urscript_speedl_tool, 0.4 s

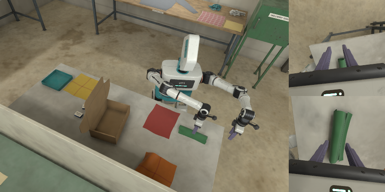R 482 1249 767, 0 100 0, -44 0 -90, 60. L 705 1169 676, 0 100 0, -44 0 -90, 40. Base. Camera 1327, 5 75 65, 100 -7 0

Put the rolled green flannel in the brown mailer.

speedl(in_tool([0.000, -0.010, 0.031, 0.00, 0.00, 0.00]), a=5) # right
rq_move(171) # right
speedl(in_tool([0.000, 0.000, 0.000, 0.00, 0.00, 0.00]), a=5) # left
rq_move(175) # left
set_base([0.000, 0.000, 0.000])
